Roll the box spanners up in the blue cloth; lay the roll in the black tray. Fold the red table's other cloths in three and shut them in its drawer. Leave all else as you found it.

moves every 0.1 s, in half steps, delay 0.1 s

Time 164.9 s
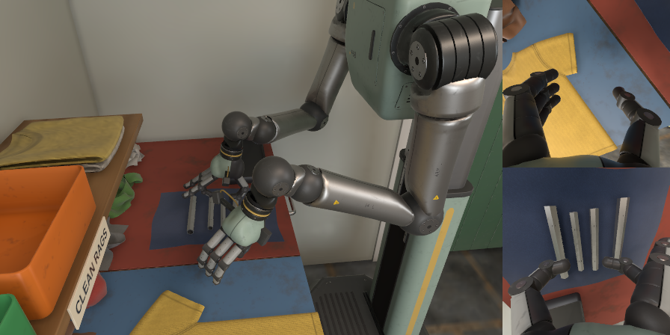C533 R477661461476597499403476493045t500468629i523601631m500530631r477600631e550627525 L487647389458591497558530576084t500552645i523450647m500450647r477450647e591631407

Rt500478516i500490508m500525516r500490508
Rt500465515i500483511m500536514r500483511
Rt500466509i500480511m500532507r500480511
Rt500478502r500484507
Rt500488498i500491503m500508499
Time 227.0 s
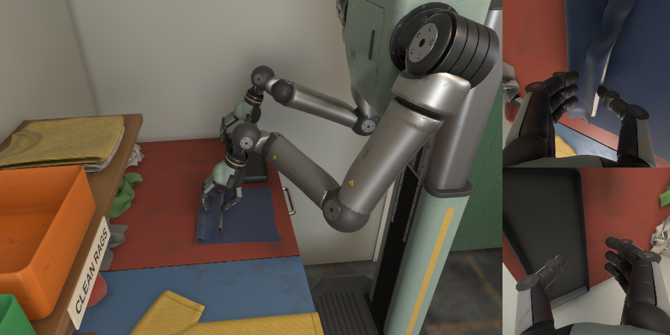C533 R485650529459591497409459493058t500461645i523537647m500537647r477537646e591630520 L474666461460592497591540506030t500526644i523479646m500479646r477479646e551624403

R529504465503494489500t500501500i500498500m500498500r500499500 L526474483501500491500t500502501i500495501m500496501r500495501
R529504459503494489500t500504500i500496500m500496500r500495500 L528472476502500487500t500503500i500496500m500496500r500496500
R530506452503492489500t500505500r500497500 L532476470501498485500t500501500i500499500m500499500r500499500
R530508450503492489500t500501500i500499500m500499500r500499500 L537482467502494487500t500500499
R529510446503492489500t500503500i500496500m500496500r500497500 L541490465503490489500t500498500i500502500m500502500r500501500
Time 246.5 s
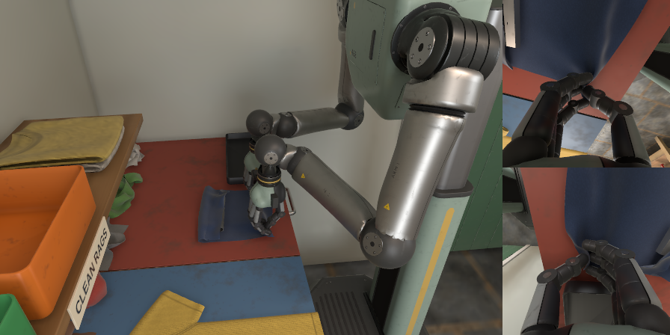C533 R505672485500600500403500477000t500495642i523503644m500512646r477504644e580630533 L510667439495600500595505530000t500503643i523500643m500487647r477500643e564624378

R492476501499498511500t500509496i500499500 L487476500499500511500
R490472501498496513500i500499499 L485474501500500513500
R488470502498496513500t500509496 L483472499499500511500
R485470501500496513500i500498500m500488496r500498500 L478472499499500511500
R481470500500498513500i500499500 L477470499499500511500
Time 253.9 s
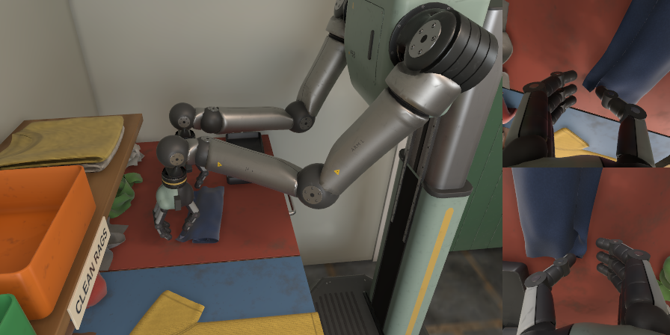C533 R451664483496600500405496470031t500475645i523524647m500524647r477524647e538621512 L450664433489599500595510530029t500524645i523477647m500478646r477477647e537616413

R515488489501506502500t500495500i500505500m500505500r500505500 L518484467501498508500t500503500i500497500m500497500r500497500
R515488489500506500500t500498500i500502500m500502500r500502500 L522486463501498508500
R516488486500506500500t500495500i500505500m500504500r500504500 L522488463501498508500t500504500i500497500m500497500r500497500
R516488486500506500500t500498500i500502500m500501500r500501500 L522488463498498507500t500502500i500498500m500498500r500498500
R516490486500506500500t500495500i500504500m500505500r500505500 L521488461498498507500t500504500i500497500m500497500r500497500e516508467
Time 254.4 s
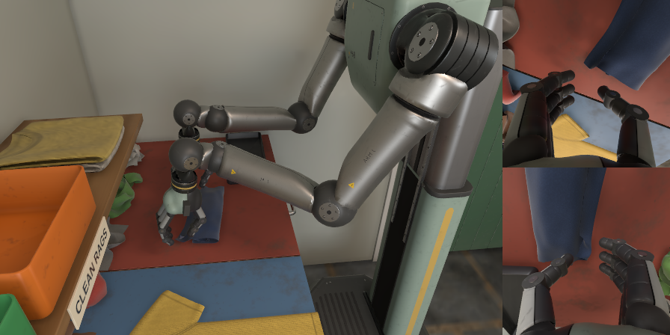C533 R454661479495600500403495476041t500470645i523529647m500529647r477529647e539622513 L455660424481598499593518531036t500528645i523474647m500474647r477474647e544621404

R516490486500506500500t500498500i500501500m500502500r500502500 L519486462501498508500t500502500i500498500r500498500
R516490486500506500500t500495500i500504500m500505500r500505500 L520486464501498508500t500504500i500497500m500496500r500497500
R516492486499504498500t500498500i500502500m500501500r500501500 L520486464499498509500t500502500i500498500m500498500r500498500
R516496486499504498500t500495500i500505500m500504500r500504500 L522488463499500509500t500504500i500496500m500497500r500497500
R516498484499504498500t500498500i500502500m500502500r500502500 L522488465499500509500t500502500i500498500r500498500
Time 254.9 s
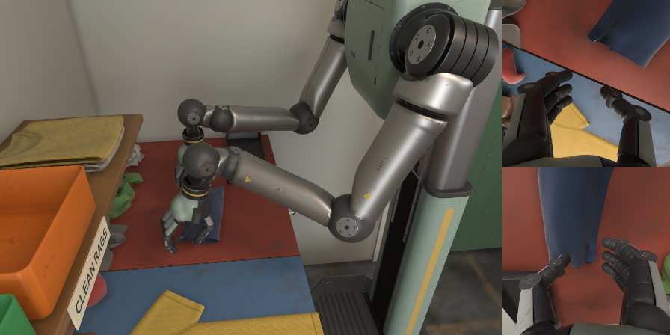C533 R459659475495600500402495481049t500466645i523533647m500533647r477533647e541623513 L460656413472596498591527532044t500532645i523470647m500470647r477470647e553624394

R515498482499506498500t500495500i500505500m500505500r500505500 L525488467500498506500t500503500i500497500m500497500r500497500
R515498482t500498500i500502500m500502500r500502500 L527490468500498506500m500498500r500498500
R513498483499504498500t500495500i500505500m500505500r500505500 L529490467500500506500t500503500i500497500m500497500r500497500
R513500483499504498500t500498500i500502500m500502500r500502500 L532490470497500505500t500502500i500498500m500498500r500498500
R513500483499504498500t500495500i500505500m500505500r500505500 L533492472497500505500t500503500i500498500m500498500r500498500
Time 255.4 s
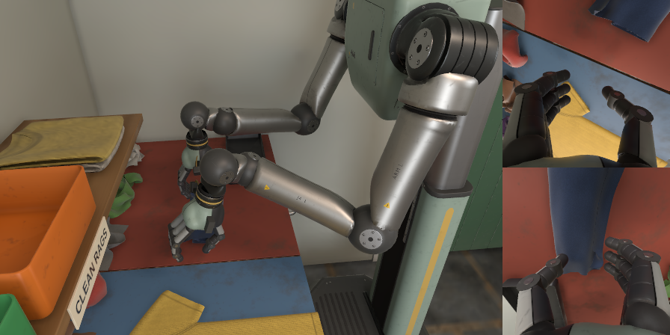C533 R462659470497600500401497485059t500461645i523538647m500538647r477538647e541623511 L467654404467594498589532532051t500535645i523466647m500467647r477467647e563626388

R515500482499506498500t500498500i500501500m500502500r500502500 L533492472500500506500i500498500m500498500r500498500
R515498482t500495500i500504500m500505500r500505500 L534492474500500506500i500498500m500498500r500498500
R515498482499504498500t500498500i500502500m500502500r500502500 L534492474499498504500t500502500i500498500m500498500r500498500
R513500483499504498500t500495500i500505500m500504500r500505500 L533492472499500504500t500502500i500498500m500498500r500498500
R513500483499504498500t500498500i500502500m500501500r500501500 L531492473499500504500t500502500i500498500m500498500r500498500e532502494
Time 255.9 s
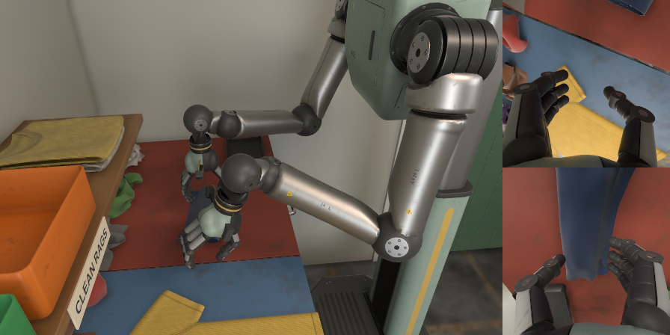C533 R465659466499600500401499489066t500457645i523541647m500542647r477542647e542623510 L475652397462593498587537533055t500537645i523464647m500464647r477465647e572628386

R512500485499504498500t500495500i500505500m500504500r500504500 L530492477499500504500t500502500i500498500m500498500r500498500e530502494
R511498488501504497500t500498500i500502500m500502500r500501500 L527492479497500505500t500502500r500498500e527502499
R510498491t500495500i500505500m500505500r500505500 L522494484499500504500e523502505
R508498493500502500500t500493500i500507500m500507500r500507500 L517496488e516502505
Rt500490500i500510500m500510500r500510500
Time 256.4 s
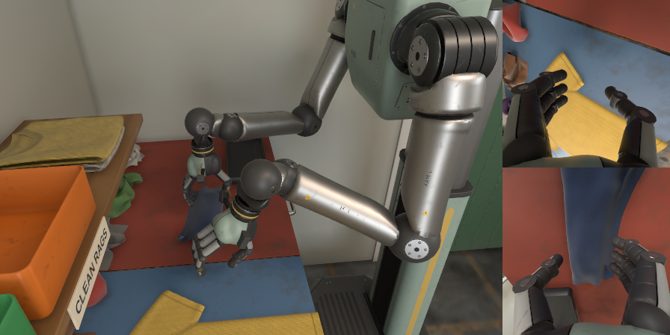C533 R468659462500600500400500492075t500453645i523546647m500546647r477546647e542623509 L482650391458591498586540532059t500539645i523463647m500463647r477462647e580629386

Rt500490500i500509500m500510500r500510500 L504498499
hold
hold
hold
hold
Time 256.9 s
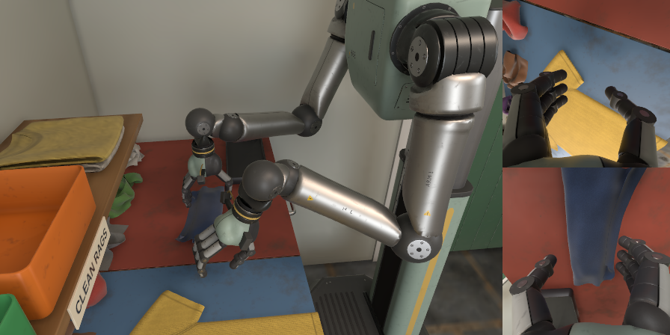C533 R468659462500600500400500493096t500443645i523556647m500557647r477557647e542623509 L482650390458591497586540532059t500539645i523463647m500463646r477462647e582629386

R502506499
R502514499500502500500t500501500i500499500m500499500r500499500
R502518499t500501500
R500520500498502501500t500501500
R499524498498504501500t500502500i500501500m500501500r500501500
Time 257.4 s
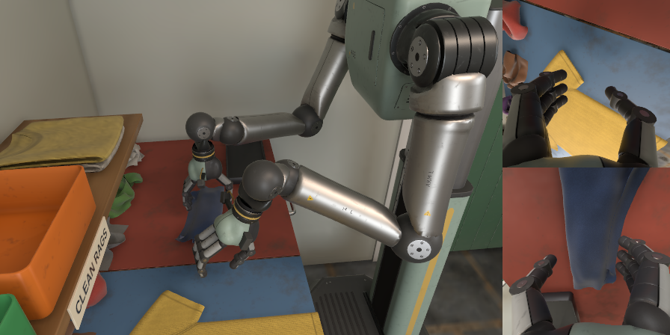C533 R468663461500600500400500493095t500443645i523556647m500556647r477556647e543623508 L482650390458591497586540532059t500539645i523463647m500463646r477462647e582629386

R501524497500504500500t500507500i500498500m500498500r500498500
R502524499t500501500
R500522500t500504501
R501520502t500512500i500493500m500493500r500493500
R503514501t500499500i500499500m500498500r500498500
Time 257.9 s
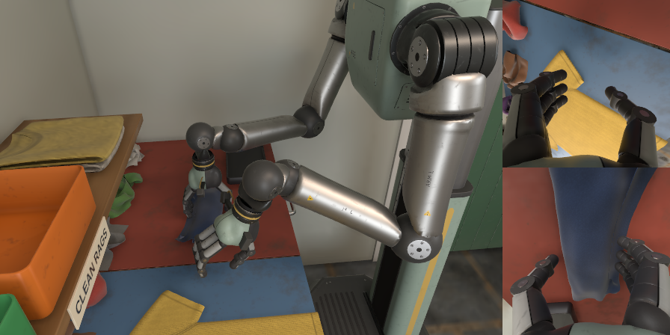C533 R468669461500600500400500496090t500447645i523554647m500554647r477555647e544623507 L482650390458591497586540532059t500539645i523463647m500463646r477462647e582629386

R503508501t500504500i500497500m500497500r500497500
Rt500493500i500502500m500502500r500502500
hold
hold
hold
R503500503500502500500t500503500i500498500m500498500r500498500
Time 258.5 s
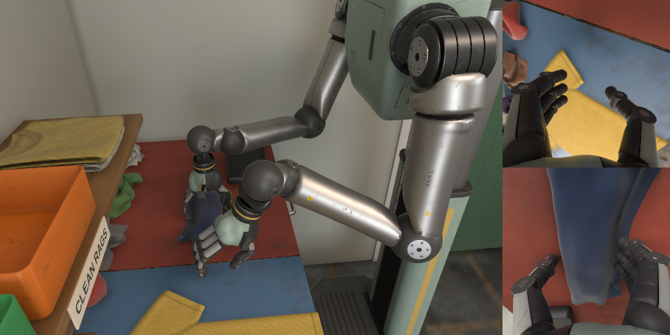C533 R468671461500600500400500495089t500446645i523552647m500553647r477553647e544624507 L482650390458591497586540532059t500539645i523463647m500463646r477462647e582629386

Rt500505500i500499500m500499500r500499500
Rt500512500i500495500m500495500r500495500
R503500501t500502500i500498500m500498500r500498500
R503502503501500502500t500501500i500496500m500496500r500496500
Ri500495500m500496500r500496500
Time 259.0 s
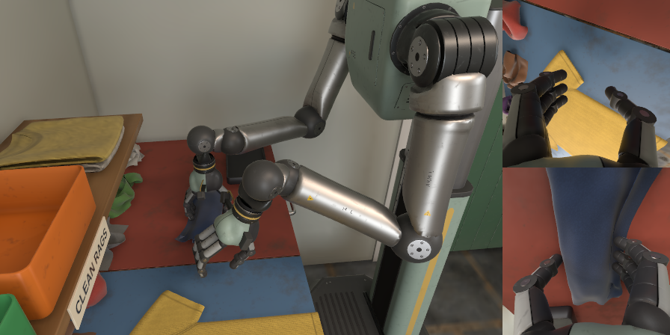C533 R468671461500600500400500496080t500452646i523550647m500550647r477550647e544624507 L482650390458591497586540532059t500539645i523463647m500463646r477462647e582629386

Rt500500499m500495500
Rt500502499i500495500m500495500r500495500
Ri500495500m500495500r500495500
Rt500503500i500496500
hold
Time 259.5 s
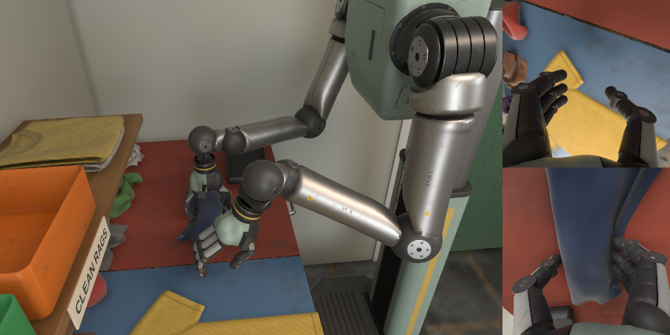C533 R468671461499600500400499496075t500453645i523546646m500545647r477545647e545624508 L482650390458591497586540532059t500539645i523463647m500463646r477462647e582629386

Rt500506500i500496500m500496500r500496500
Rt500515499i500491500m500491500r500492500
Rt500523497i500486499m500487499r500487499
Rt500522496i500486499m500486499r500486499
Rt500522496i500485499m500485498r500486498
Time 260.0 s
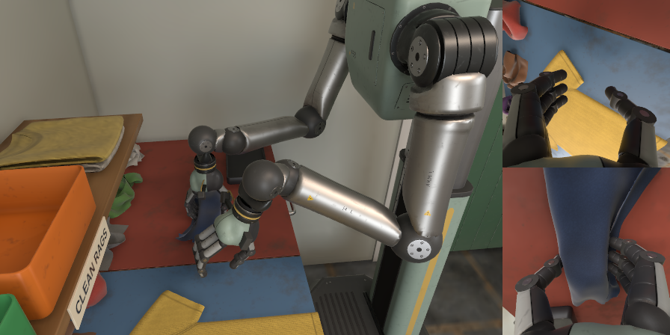C533 R468671461499600500400499496049t500468644i523536646m500535646r477535646e545624508 L482650390458591497586540532059t500539645i523463647m500463646r477462647e582629386

Rt500517496i500486499m500486498r500486498
Rt500511498i500489499m500489499r500489499
Rt500506500i500492500m500492500r500492500
Rt500502500i500495500m500495500r500495500
hold
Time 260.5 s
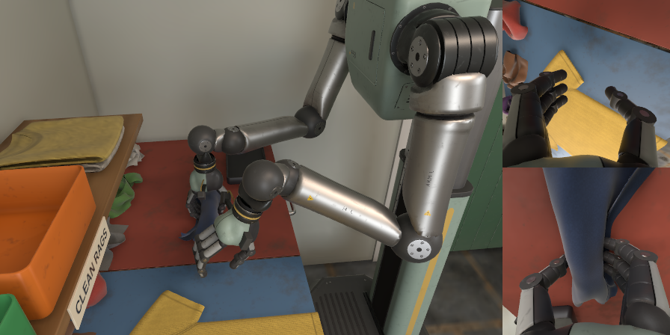C533 R468671461500600500400500496045t500469644i523532646m500532647r477532647e545624508 L482650390458591497586540532059t500539645i523463647m500463646r477462647e581629386

hold
Rt500503500i500497500r500497500
Rt500502500m500497500
Ri500498500
R503502501499500496500t500501500i500499500m500498500r500498500
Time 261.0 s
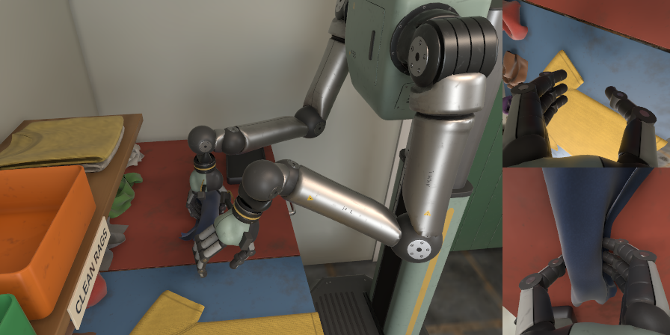C533 R468671461499600500400499496047t500467645i523531647m500531647r477531647e545624508 L482650390458591497586540532059t500539645i523463647m500463646r477462647e581629386

R501500502499500490500i500499500m500499500r500499500
R498500501500500487500t500500501i500501500m500501500r500500499
R498500501501500489500t500501500m500500499
R500500500501500489500
R498500501500500487500t500502500i500499500m500499500r500499500
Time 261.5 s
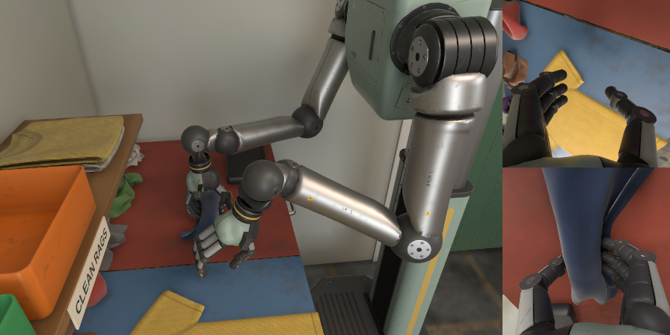C533 R468671461508600500400508496047t500466645i523530646m500531646r477531646e541622504 L482650390458591497586540532059t500539645i523463647m500463646r477462647e581629386

R499500503500500487500t500504499
R498500501501500489500t500509498i500496500m500496500r500496500
Rt500515496i500493499m500493499r500493499
Ri500493499m500493499r500493499
R503502503499498498500t500509498i500495499m500495499r500495499
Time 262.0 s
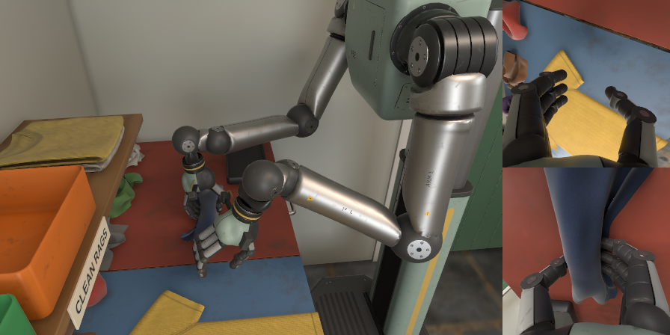C533 R467670461515599500401515497042t500470644i523528646m500529646r477529646e538620502 L482650390458591497586540532059t500539645i523463647m500463646r477462647e581629386

Rt500504500i500498500m500497500r500498500
hold
Rt500504500m500498500
Rt500503499i500499500r500499500
R503502501m500499500
Rt500502499
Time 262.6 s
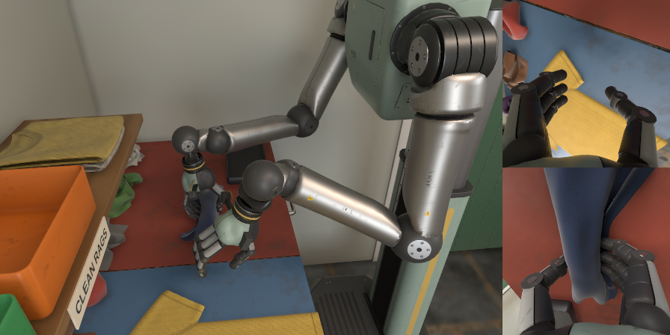C533 R467670461515599500401515496042t500469645i523528646m500529646r477529646e538620502 L482650390458591497586540532059t500539645i523463647m500463646r477462647e582629386

Rt500502500
Rt500501500
hold
hold
hold
Rt500501500r500500501
hold
Ri500500501
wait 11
R503498501500500500500
hold
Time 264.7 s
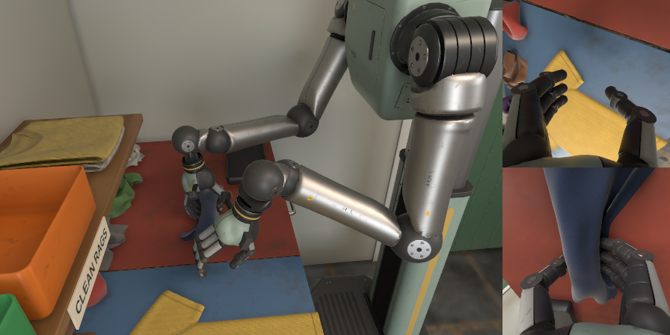C533 R467670461515599500401515496043t500468645i523528647m500529646r477529647e538620502 L482650390458591497586540532059t500539645i523463647m500463646r477462647e581629386

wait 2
R501500502
R501502502t500501500m500500501
Rt500501500i500501500m500501501r500501500
R501504502t500496500i500506500m500505500r500505500
R501504502501500502500t500499500i500503500m500502500r500502500
Rt500496500i500507500m500507500r500506500
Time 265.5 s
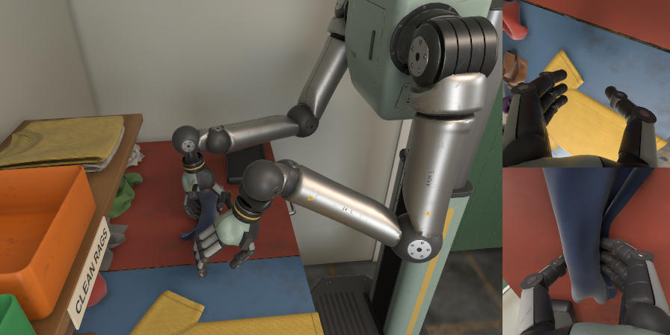C533 R467670461515599500401515496045t500466645i523529647m500529647r477530647e538620502 L482650390458591497586540532059t500539645i523463647m500463646r477462647e582629386

R501504502501500502500t500499500i500505500m500504500r500504500
Rt500495500i500509500m500508500r500508500
R499502503t500499500i500507500m500506500r500505500
R499502503500502500500t500496500i500510500m500509500r500509500
Rt500499500i500507500r500506500
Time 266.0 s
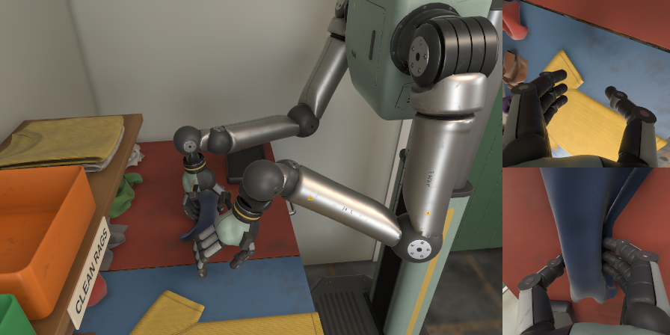C533 R467670461513599501401513496054t500463645i523534646m500535646r477535646e539620502 L482650390458591497586540532059t500539645i523463647m500463646r477462647e581629386

R499504503499500503500t500495500i500510500m500509500r500509500
Rt500498500i500507501r500506501
Rt500495500i500510501m500509501r500509501
Rt500497500i500506501m500506501r500506501
R499504503500500500500t500494500i500509500m500508500r500509500
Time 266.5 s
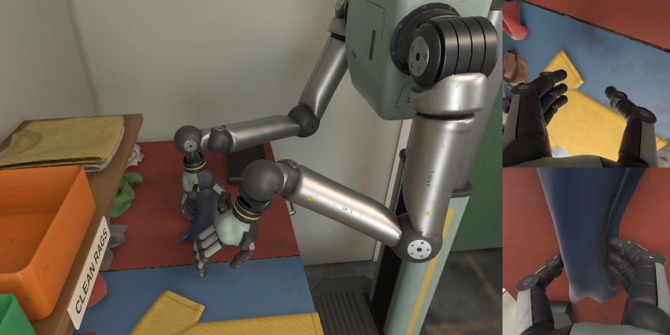C533 R466670461511599500401511496068t500459645i523544646m500544646r477543647e539620503 L482650390458591497586540532059t500539645i523463647m500463646r477462647e581629386

Rt500497500i500506500m500505500r500506500
Rt500494500i500509500m500508500r500509500
R501504502500500500500t500496500i500506500m500505500
R499504503t500493499i500508499m500507499r500509499
Rt500496500r500506499
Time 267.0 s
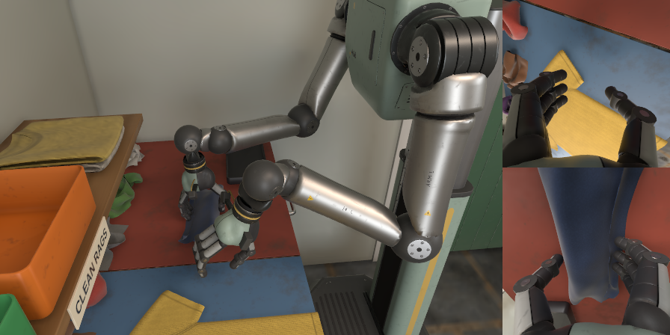C533 R465670461510600500401510496080t500453645i523551647m500551647r477551647e539620503 L482650390458591497586540532059t500539645i523463647m500463646r477462647e581629386

Rt500493500i500508499m500507499r500508499
R501504502500500500500t500492500i500509499m500508500r500509499
Ri500508500
hold
Rt500498500i500502500m500501500r500501500
